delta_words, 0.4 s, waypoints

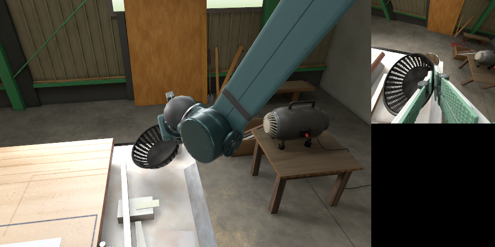R -33 531 744, -7 70 71, 96 -14 24, 3. Camera 712, 0 55 84, 100 1 0

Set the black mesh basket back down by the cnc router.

R down 60 near 7 tipnear 9 ccw 3 tipleft 15 close 3
